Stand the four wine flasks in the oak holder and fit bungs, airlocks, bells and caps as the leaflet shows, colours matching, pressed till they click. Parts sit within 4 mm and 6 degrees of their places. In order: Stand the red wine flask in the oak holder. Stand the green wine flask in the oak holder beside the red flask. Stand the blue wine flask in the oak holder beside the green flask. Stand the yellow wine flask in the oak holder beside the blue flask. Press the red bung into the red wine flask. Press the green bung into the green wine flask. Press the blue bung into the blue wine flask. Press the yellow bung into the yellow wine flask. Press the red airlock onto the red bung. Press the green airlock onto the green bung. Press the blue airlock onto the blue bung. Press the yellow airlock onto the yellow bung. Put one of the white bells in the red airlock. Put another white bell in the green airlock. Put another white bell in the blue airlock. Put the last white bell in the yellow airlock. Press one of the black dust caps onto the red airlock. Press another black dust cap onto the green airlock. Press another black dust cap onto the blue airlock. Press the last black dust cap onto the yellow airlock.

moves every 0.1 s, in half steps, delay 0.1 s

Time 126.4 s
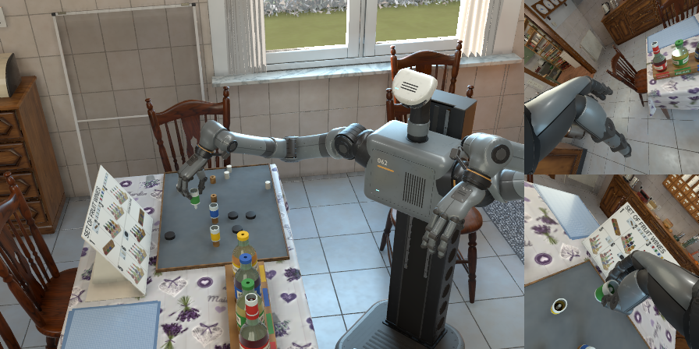C532 R433773661500600501417500445023t516525623i525566625m506564624r486543556e516768723 L600717521500600500578500562096t517513622i529394623m506393625r482393621e698707561

R528464381497474500500
R534466382499474498500
R538468381497472500500
R543470380498472501500
R548474381498474501500
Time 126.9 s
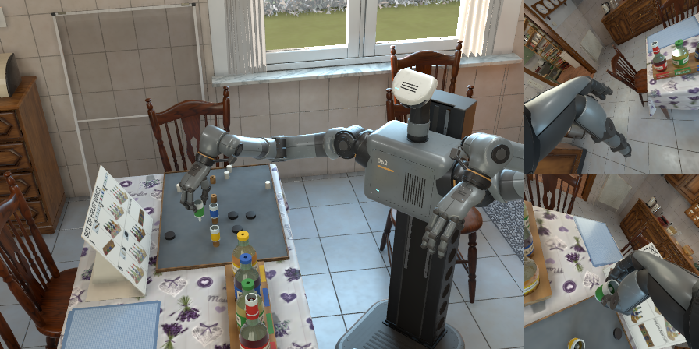C532 R442765629500600501433501426023t516526623i525566625m506564624r486543556e504760710 L600717521500600500578500562096t517513622i529394623m506393625r482393621e698707561

R552476383497476500500t504529490
R554480382497474500500
R555482383497476500500
R556482385497478500500
R561484384497478500500
